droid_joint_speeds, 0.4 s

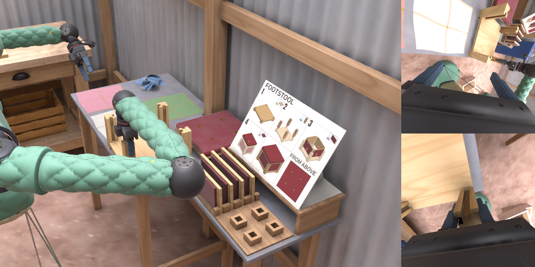R joints 90 39 -90 131 90 -90 95, 542 -49 130, 0 0 -100, -5 -100 0, 40. L joints 84 94 -76 124 -54 70 -151, 550 437 251, 13 -64 -76, -1 -77 64, 110. Torso joints 591. Base. Camera 69 -1431 1103, 42 74 -53, 87 -49 1

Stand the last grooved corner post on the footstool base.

[-0.03, 0.00, -0.02, 0.00, -0.05, 0.02, 0.00, 0.73, 0.00, 0.00, 0.00, 0.00, 0.00, 0.00, 0.00, 0.00, 0.000, 0.000, 0.000, 0.000]
